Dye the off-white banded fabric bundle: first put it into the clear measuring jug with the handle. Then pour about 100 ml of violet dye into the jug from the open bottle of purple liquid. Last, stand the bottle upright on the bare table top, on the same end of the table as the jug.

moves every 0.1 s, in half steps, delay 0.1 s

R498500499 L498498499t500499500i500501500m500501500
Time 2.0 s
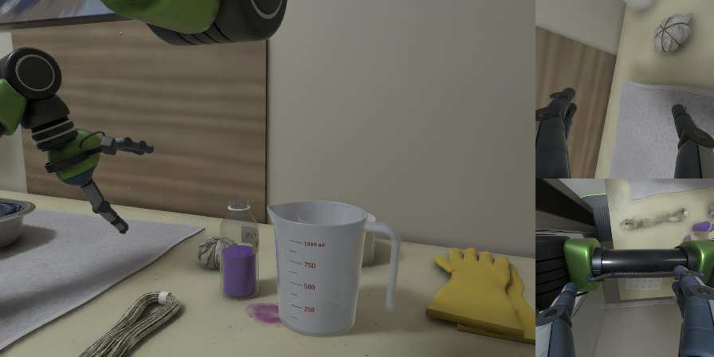C511 R463453293499600500538500593126t500425646i512574647m488574647e486475342 L437537430550554568489581443126t500575645i512426647m488426647e372544345

L503496502498496496500t500491500i500509500m500509500
L512494508494488491500t500488500i500512500m500512500
L524492518488476485500t500489500i500511500m500511500
L536492526480462480500t500497500i500502500m500502500
L545492530474454473500t500486502i500510502m500510502
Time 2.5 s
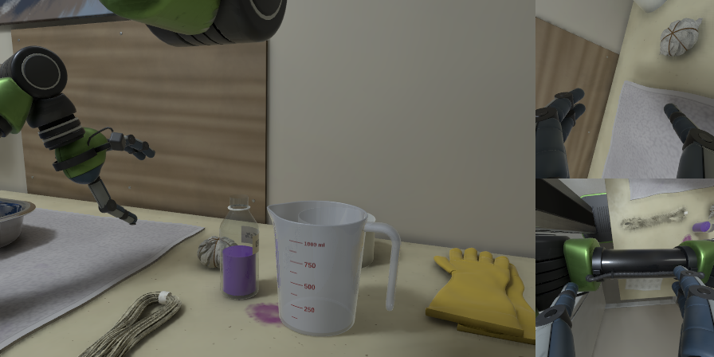C511 R463453293499600500538501593126t500425646i512574647m488574647e486475342 L440536432547555569498579439108t500563646i512438647m488438647e373543346

L548494529467448471500t500497500i500502500m500502500
R498498496 L547496524464448471500t500486501i500511501m500511501
L546498518461448472500t500504499i500499499m500499499
L546500511460448474500t500493500i500505500m500505500
L546502506457448474500t500507499i500496499m500496499
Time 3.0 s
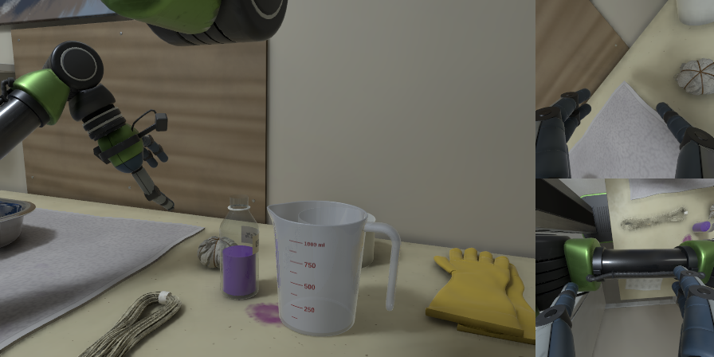C511 R463453293499600500538501593126t500425646i512574647m488574647e486475342 L450536438532564570537559428093t500555647i512445648m488445648e380535352

L545504501455450477500t500505499
L545506496452452478500
L544506491451452480500
L546506485450454481500
L545504479448454485500
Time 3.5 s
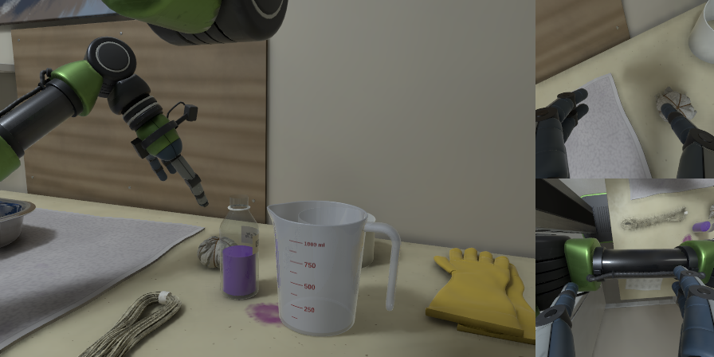C511 R463453293499600500538501593126t500425646i512574647m488574647e486475342 L459538438520582554570527434101t500560646i512442647m488442647e387526357

L545502475447456486500
L544500469446456488500
L544498467444456490500
L543494464445458492500
L541490463446460495500
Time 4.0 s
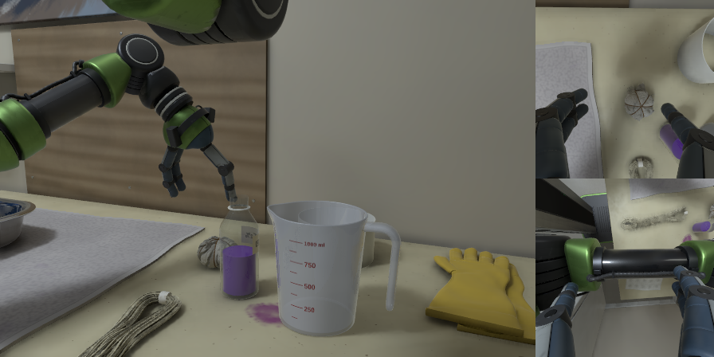C511 R463453293499600500538501593126t500425646i512574647m488574647e486475342 L469539432515596525590498456101t500560646i512442647m488442647e393516362

L536490464452466497500
L527490470461474498500
L516492479474482500500
hold
hold
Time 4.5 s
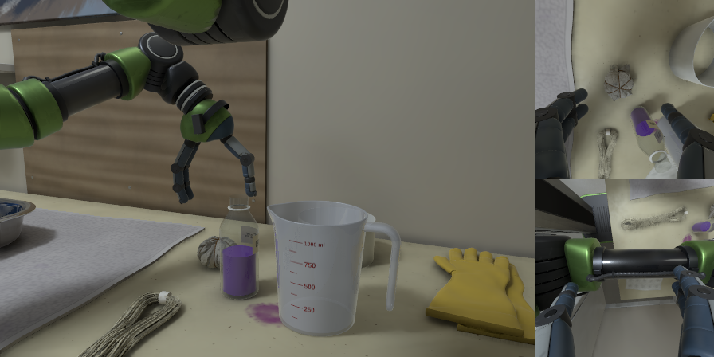C511 R463453293499600500538501593126t500425646i512574647m488574647e486475342 L476538425513599498597487478101t500560646i512442647m488442647e397505365

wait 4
L495498497
hold
hold
hold
L497512498
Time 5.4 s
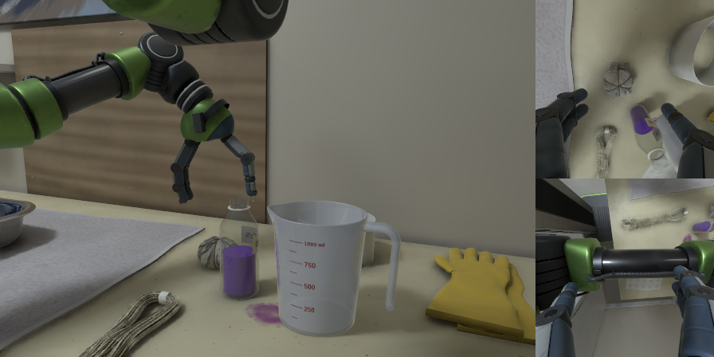C511 R463453293499600500538501593126t500425646i512574647m488574647e486475342 L476537425513599497597486479101t500560646i512442647m488442647e397505365

L497528498
L497552498
L496568499
L496578499
L497578498
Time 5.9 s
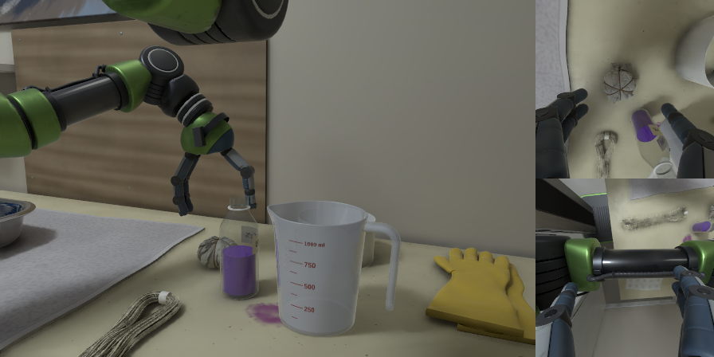C511 R463453293499600500538501593126t500425646i512574647m488574647e486475342 L476545425513599497597486479101t500560646i512442647m488442647e396507365

L497570498
L497564498
L497550498
L497536498
L497518498
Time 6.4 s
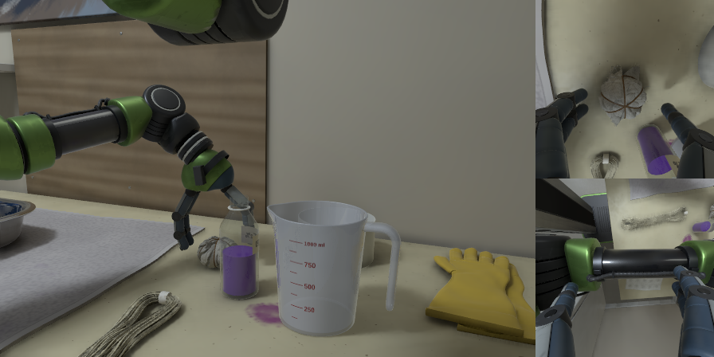C511 R463453293499600500538501593126t500425646i512574647m488574647e486475342 L475560425513599497597486479101t500560646i512442647m488442647e395510364

hold
hold
L497498498498500499500
hold
hold
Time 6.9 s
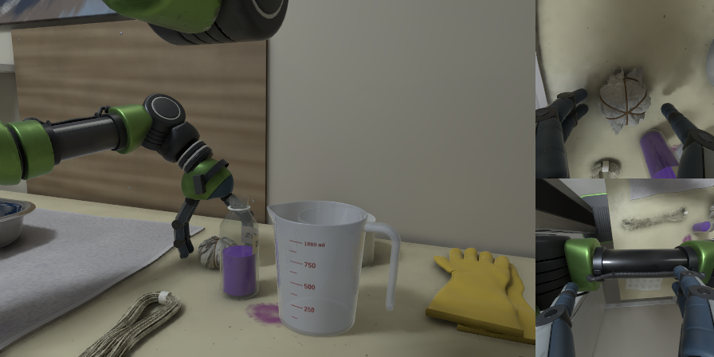C511 R463453293499600500538501593126t500425646i512574647m488574647e486475342 L475562425513599497597486479101t500560646i512442647m488442647e395511363

hold
Lt500481500i500516501m500516501
Lt500472500i500519501m500519501
Lt500473500i500519501m500519501
Lt500479500i500517500m500517500
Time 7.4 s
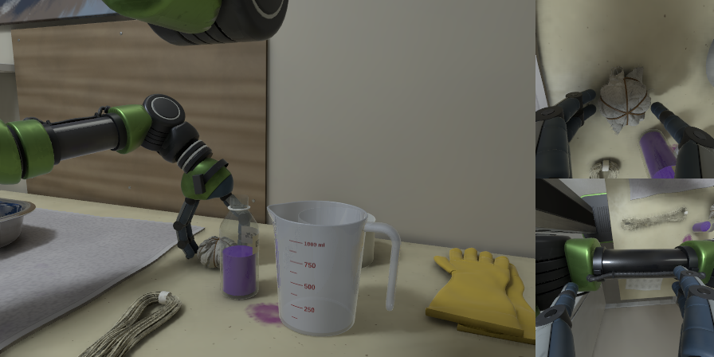C511 R463453293499600500538501593126t500425646i512574647m488574647e486475342 L475562425514599496597486479068t500540646i512456648m488456648e395511364

Lt500482499i500516499m500516499
Li500516499m500515499
Li500515499m500515499
Li500513499m500513499
hold
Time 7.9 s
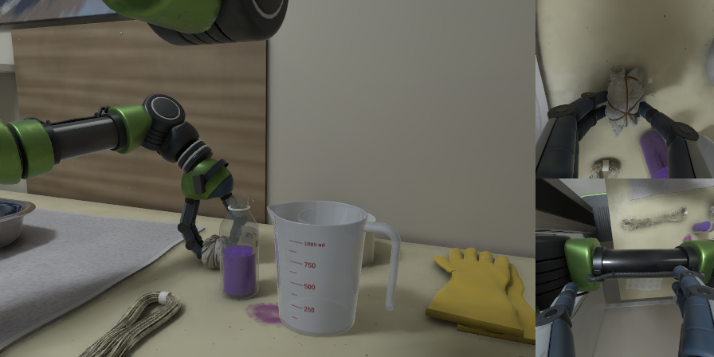C511 R463453293499600500538501593126t500425646i512574647m488574647e486475342 L475562425514599496597486479033t500524646i512473648m488474648e395511364

hold
Li500506499
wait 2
L498480499
L498458499
L498420499503500499500
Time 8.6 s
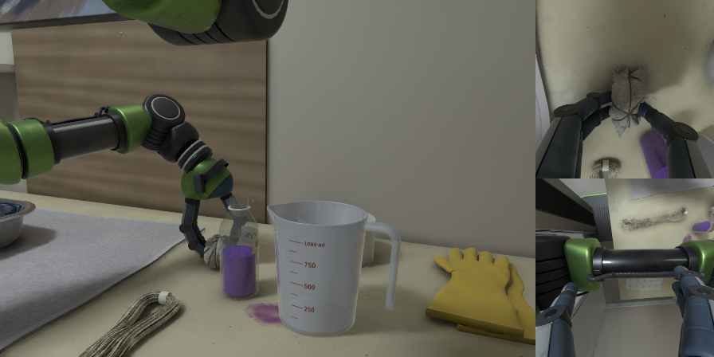C511 R463453293499600500538501593126t500425646i512574647m488574647e486475342 L475562425514599496597486479028t500523646i512478648m488478648e395511364

L498392496
L498366496
L498354496
L503354492500504500500
L508364484503510499500
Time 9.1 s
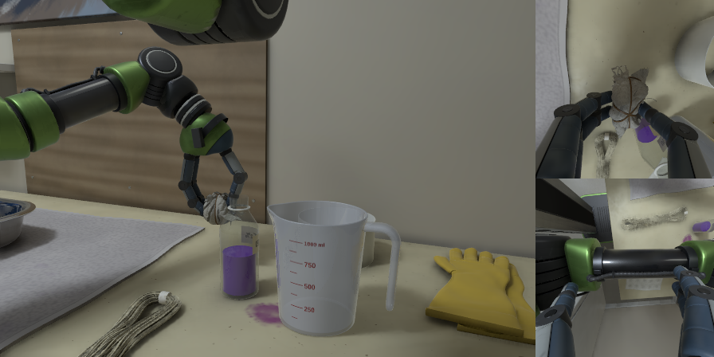C511 R463453293499600500538501593126t500425646i512574647m488574647e486475342 L475540425514599498597486479027t500523646i512479648m488479648e396507365

L522390467507520497500
L537416448511532498500
L555448424516544494500
L571472408520556492500
L577490398523562491500
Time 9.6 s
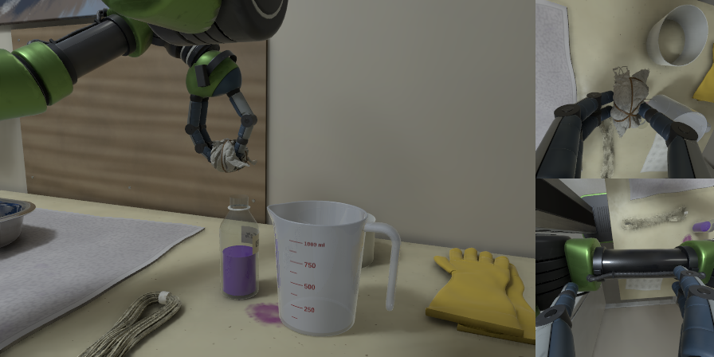C511 R463453293499600500538501593126t500425646i512574647m488574647e486475342 L481518417516599501592486463027t500523646i512479648m488479648e402498365

L582496394523566491500
L583498392524568492500
L583498392523568491500
L583498392523566491500
L578498396523564491500
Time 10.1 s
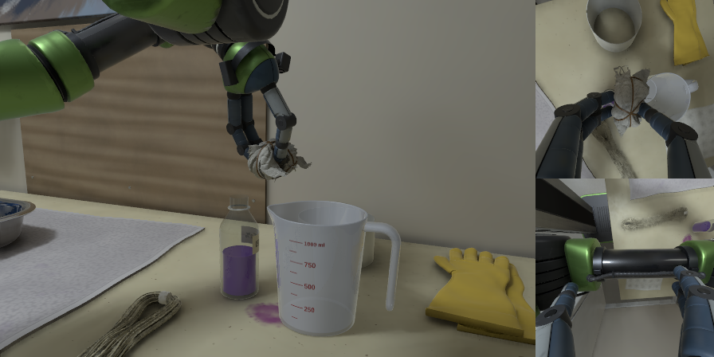C511 R463453293499600500538501593126t500425646i512574647m488574647e486475342 L499517396524597509564491423026t500522646i512479648m488479647e411497355

L565500413520554492500
L546498434514540493500
L525498462508524496500
hold
hold
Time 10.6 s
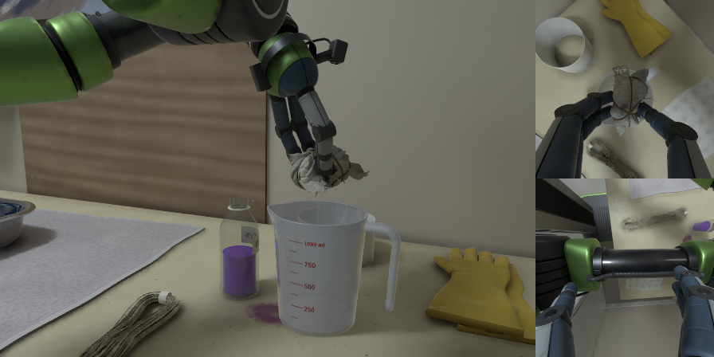C511 R463453293499600500538501593126t500425646i512574647m488574647e486475342 L513517380532594511532500405026t500522646i512479648m488479647e419492347

hold
L497498498
hold
L497502498
L497512498
L496526499
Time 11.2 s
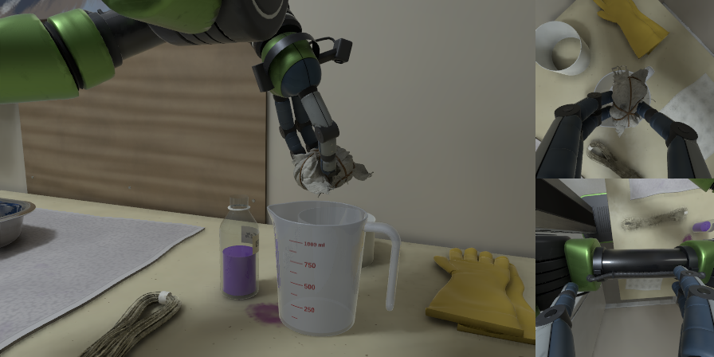C511 R463453293499600500538501593126t500425646i512574647m488574647e486475342 L513518379533594511531500405026t500522646i512479648m488479647e419491347

L497542501
L497550501
L497556501
L496554499
L496550499
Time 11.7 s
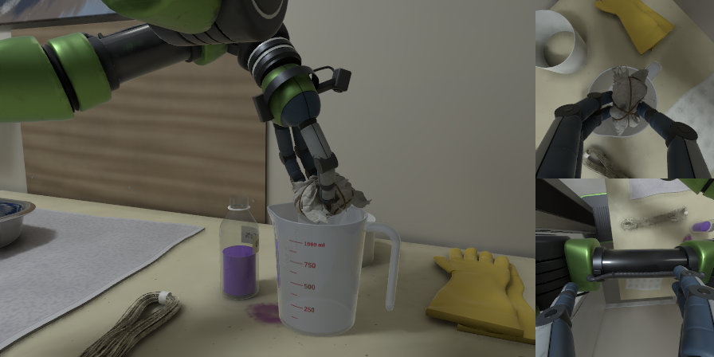C511 R463453293499600500538501593126t500425646i512574647m488574647e486475342 L513527379533594510531500405026t500522646i512479648m488479647e418495346

L497542498
L497530498
L498518499
hold
hold
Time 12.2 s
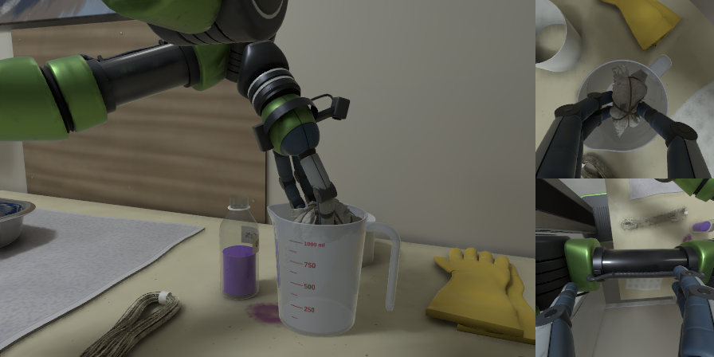C511 R463453293499600500538501593126t500425646i512574647m488574647e486475342 L513535379533594511531500405026t500522646i512479648m488479647e417499346

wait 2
Lt500513499i500489499m500489499
hold
Li500489499m500489499
Lt500505500i500493500m500493500
hold
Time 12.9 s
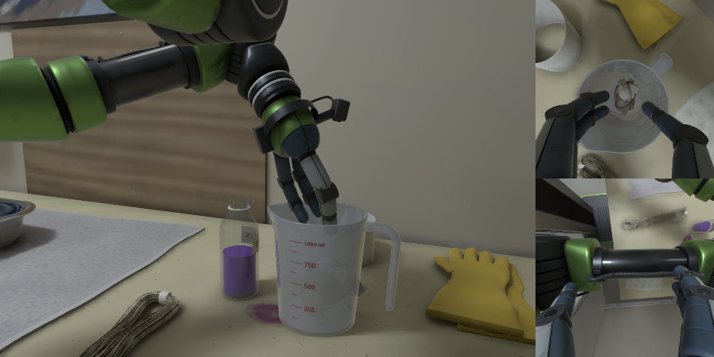C511 R463453293499600500538501593126t500425646i512574647m488574647e486475342 L513535379533594511531500405047t500534645i512470647m488470647e417499346

hold
hold
hold
hold
hold
L497480498t500508500i500492500m500492500
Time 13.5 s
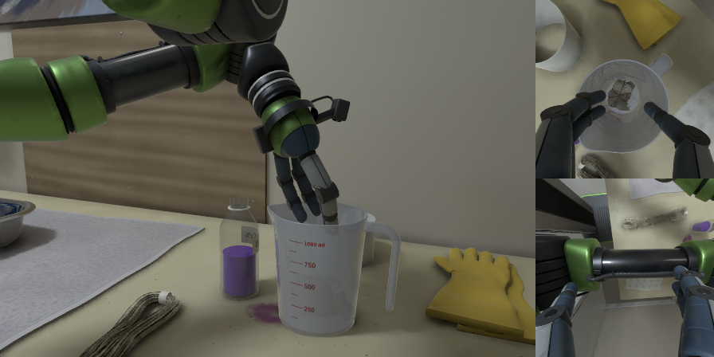C511 R463453293499600500538501593126t500425646i512574647m488574647e486475342 L513535379533594511531500405052t500535646i512466647m488466647e417499346

L496460499t500516500i500483500m500483500
L493432500501500498500t500524500i500476500m500476500
L486416503501500496500
L474410507502504487500
L456416512503506481500
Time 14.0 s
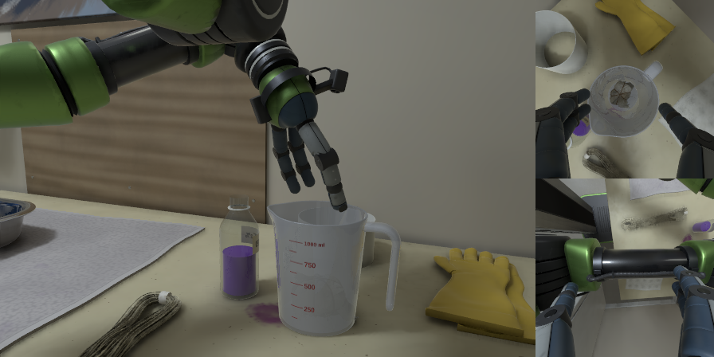C511 R463453293499600500538501593126t500425646i512574647m488574647e486475342 L512524380534593511531500405098t500558646i512443647m488443647e417497346

L438426517503510473500
L421432522505510467500
L403444527505514460500
L386458530505516456500
L370484534507518449500
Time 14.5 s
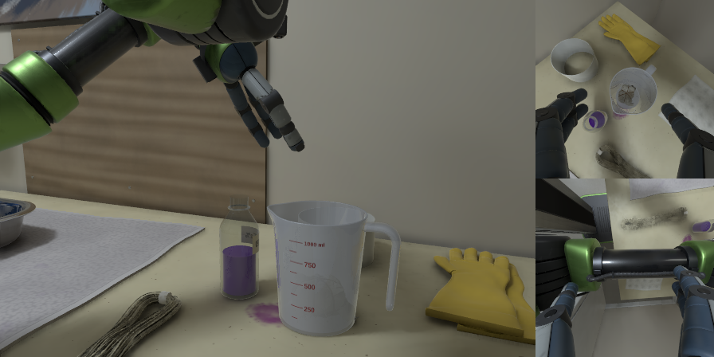C511 R463453293499600500538501593126t500425646i512574647m488574647e486475342 L499510384555583511523497403102t500560646i512441647m488441647e409509350

L359514539508520445500
L364552539507520442500
L378584539507520442500
L402612536506518447500
L426628532506516451500
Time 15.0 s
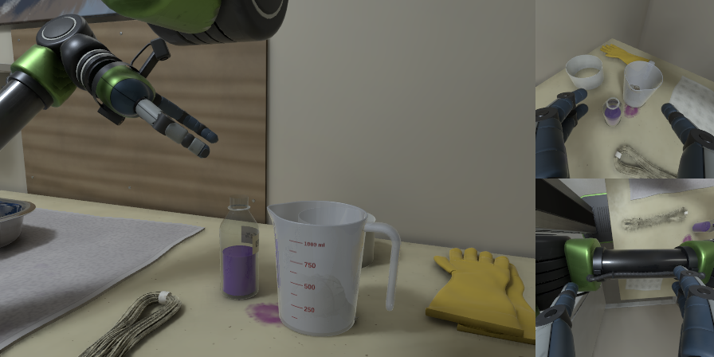C511 R463453293499600500538501593126t500425646i512574647m488574647e486475341 L473516392584555505508497400102t500560646i512441647m488441647e384533352

L451636527506514458500
L469634525505512463500
L483614518504510472500
L492586512504506479500
L497550505
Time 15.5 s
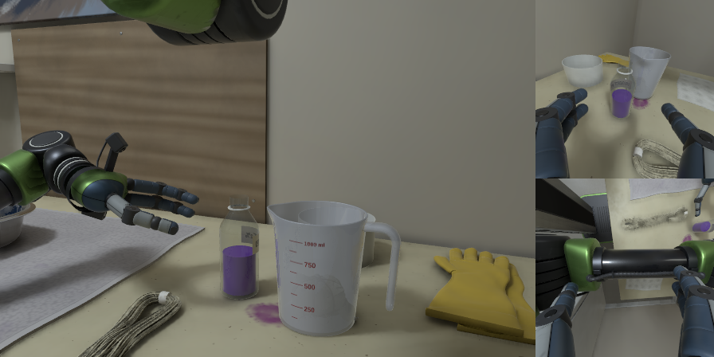C511 R463453293499600500538501593126t500425646i512574647m488574647e486475341 L465542397596529497498499400102t500560646i512441647m488441647e368546344

hold
hold
L499500497500500500500
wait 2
L513502499
L526506498
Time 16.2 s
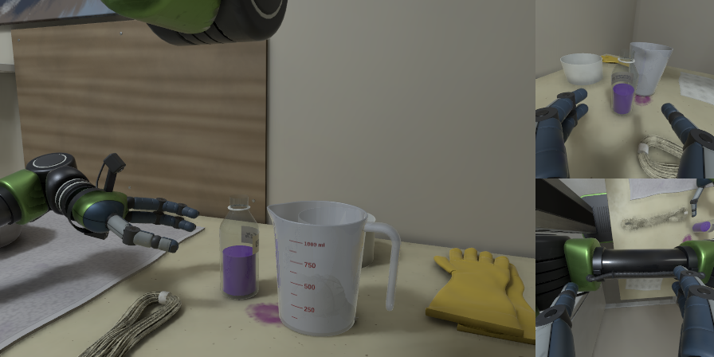C511 R463453293499600500538501593126t500425646i512574647m488574647e486475342 L465547398597526497497500400102t500560646i512441647m488441647e367547344

L545512496
L560516496
L567518496500502500500
L567518494
L561516495
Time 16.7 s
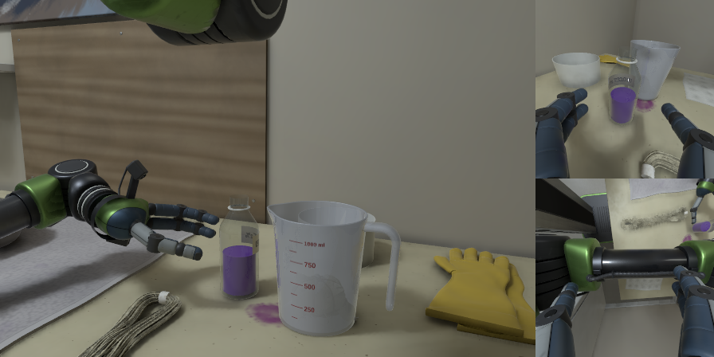C511 R463453293499600500538501593126t500425646i512574647m488574647e486475342 L474550398597526497496500400102t500560646i512441647m488441647e372544346

L554514495
L541512496
L528506497
L516504498
hold
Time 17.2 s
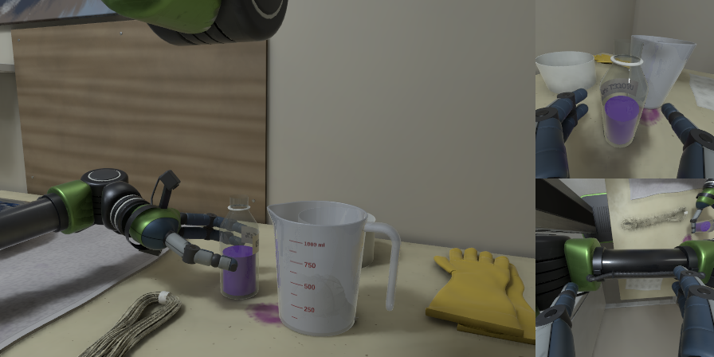C511 R463453293499600500538501593126t500425646i512574647m488574647e486475342 L485553397597526496496500400102t500560646i512441647m488441647e379539348

hold
hold
Lt500490500i500509500m500509500
Lt500472500i500519501m500519501
Lt500474501i500519501m500519501
Lt500478501i500517501m500517501
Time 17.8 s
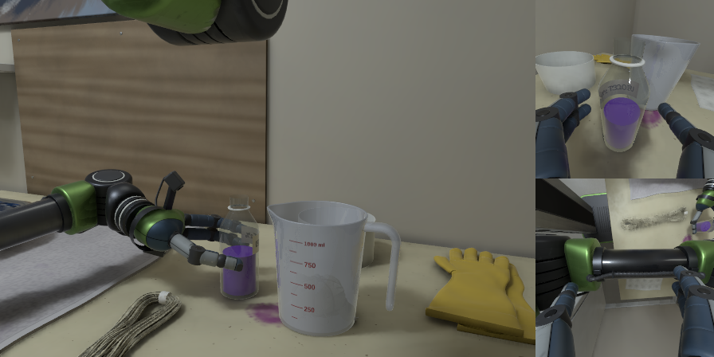C511 R463453293499600500538501593126t500425646i512574647m488574647e486475342 L486553397597526496496500400085t500550646i512449647m488449647e379538349

Lt500482500i500515500m500515500
Lt500482499i500515500m500514500
Lt500481498i500515499m500515499
Lt500480496i500516498m500516498
Lt500481496
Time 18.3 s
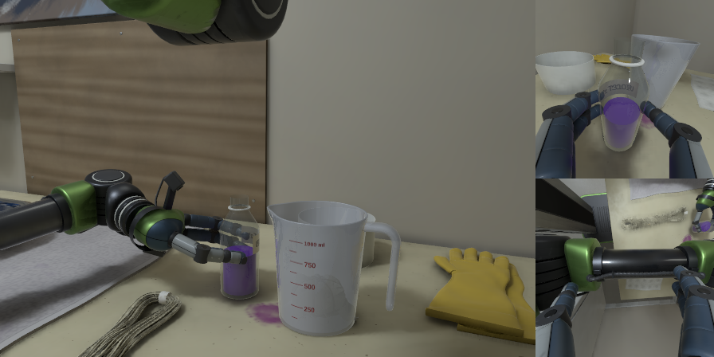C511 R463453293499600500538501593126t500425646i512574647m488574647e486475342 L486553397597526496496500400050t500530648i512464649m488462649e379538349

hold
hold
hold
hold
L500498500
hold
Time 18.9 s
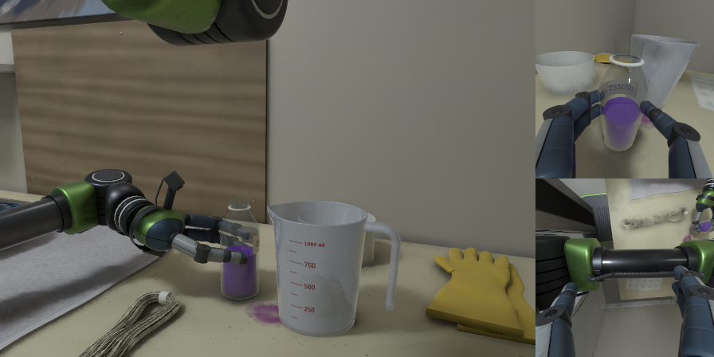C511 R463453293499600500538501593126t500425646i512574647m488574647e486475342 L486553397596526496496500400050t500530648i512464649m488462649e379538349

hold
hold
L498482499
L502466501500498500500
L513450513504490501500
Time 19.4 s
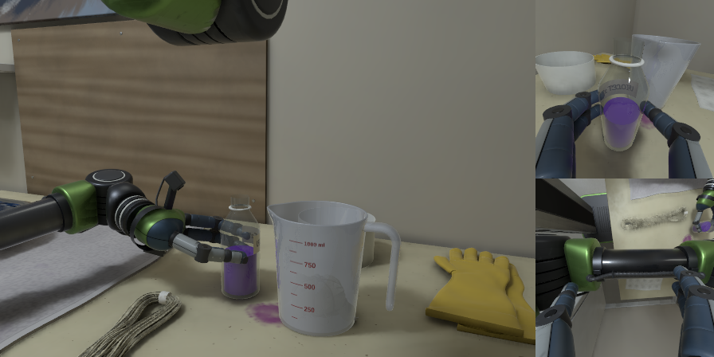C511 R463453293499600500538501593126t500425646i512574647m488574647e486475342 L486553397596526496496500400050t500530648i512464649m488462649e380538349

L526444529511482502500
L541446546519472503500
L551454557524466504500
L552462559531464504500
L548466551537466505500
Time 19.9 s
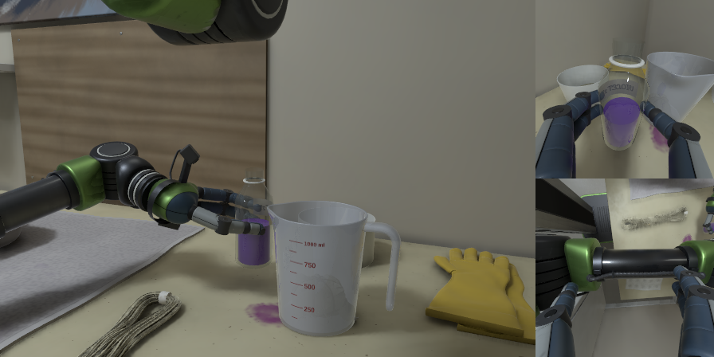C511 R463453293499600500538501593126t500425646i512574647m488574647e486475342 L492543404595528511509509401050t500530648i512464649m488462649e382536349

L540468538543472507500
L532468524549478509500
L523468508553484511500
L515470496556490513500
L506470487557496516500
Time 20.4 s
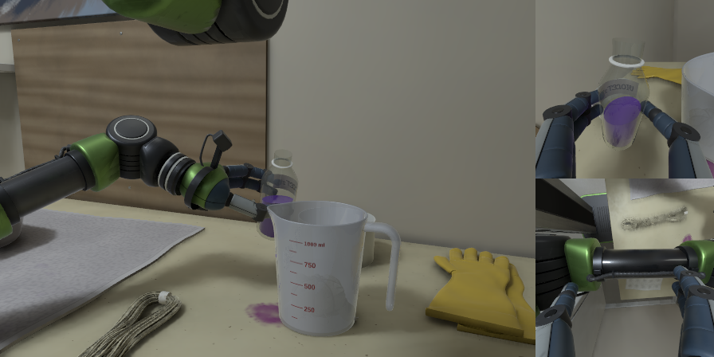C511 R463453293499600500538501593126t500425646i512574647m488574647e486475342 L501537413589525537526539412050t500530648i512464649m488462649e387535347

L504472483557498516500
L502474482556498518500
L503476481554498516500
L503474481553500518500
L504476479551500517500
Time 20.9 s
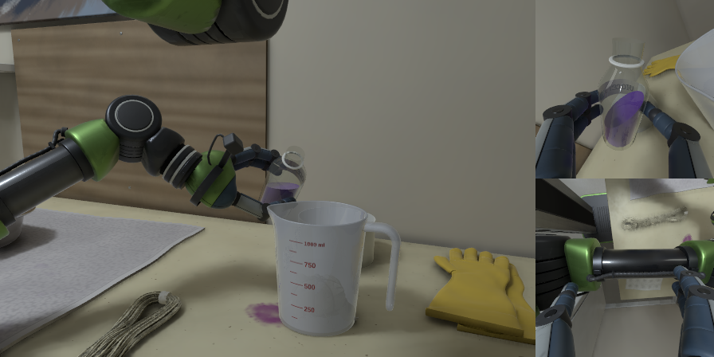C511 R463453293499600500538501593126t500425646i512574647m488574647e486475342 L503532411586517548521573435050t500530648i512464649m488462649e389537341

L503478481548500515500
L504482479543500514500
L502486482536500512500
L503488485528500509500
L498492492
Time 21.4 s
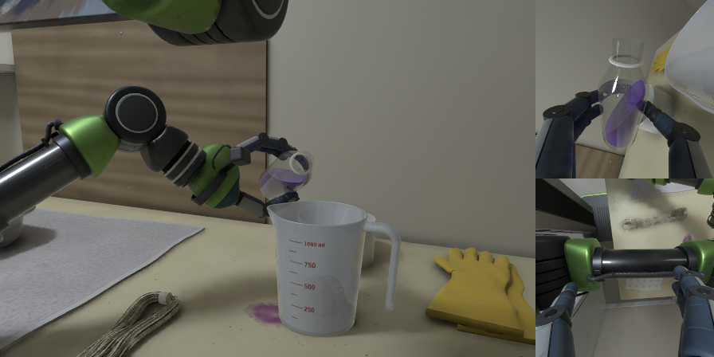C511 R463453293499600500538501593126t500425646i512574647m488574647e486475342 L504528407585510552512592463050t500530648i512464649m488462649e390539336

hold
hold
hold
hold
hold
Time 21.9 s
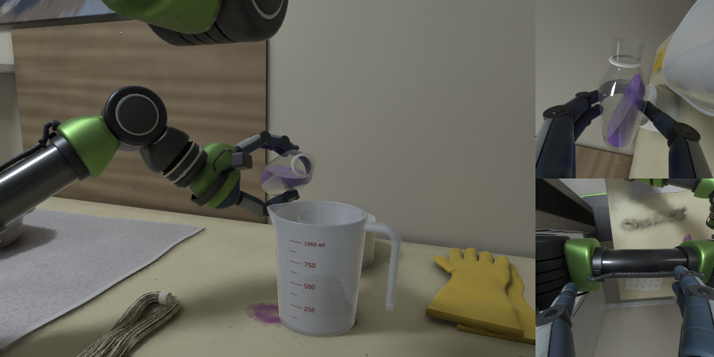C511 R463453293499600500538501593126t500425646i512574647m488574647e486475342 L504527406584508553510595470050t500530648i512464649m488462649e391540335

hold
hold
hold
hold
hold
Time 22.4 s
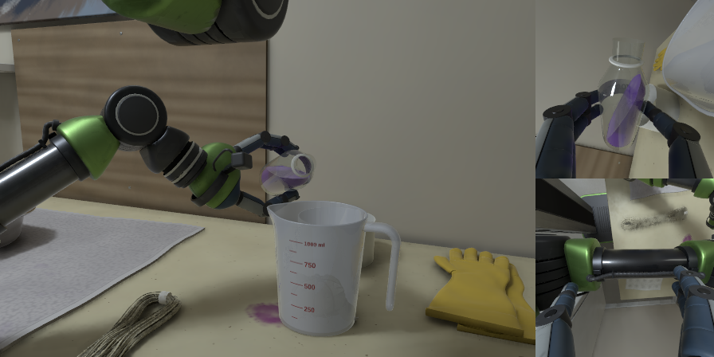C511 R463453293499600500538501593126t500425646i512574647m488574647e486475342 L504527406584508553510595470050t500530648i512464649m488462649e391540335

L498492499502498501500
L498486499
L498476499502496501500
L498470499
L498470499
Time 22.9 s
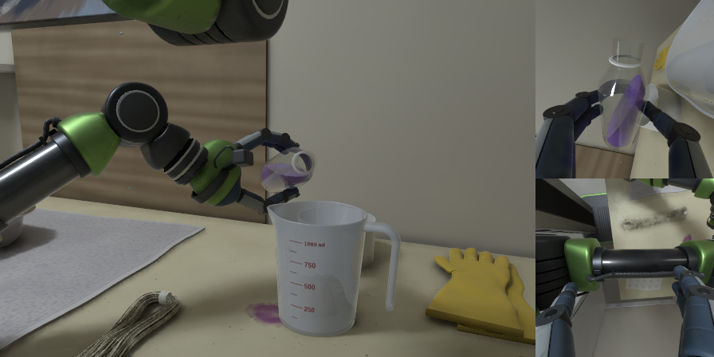C511 R463453293499600500538501593126t500425646i512574647m488574647e486475342 L504526406584509554510595470050t500530648i512464649m488462649e391539335

L498476499502498501500
L498480496509498504500
L499484494520498506500
L499484494526500508500
L499486494528500509500
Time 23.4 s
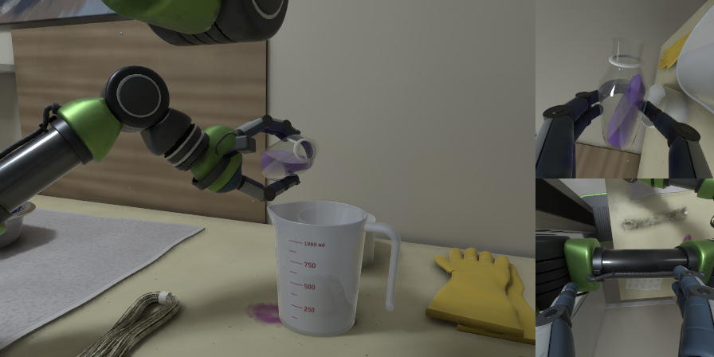C511 R463453293499600500538501593126t500425646i512574647m488574647e486475342 L504521406583508555509596473050t500530648i512464649m488462649e393538335

L498488496524500507500
L498492496518498505500
L497494498514498504500
L498494496512500503500
L498494496511500502500
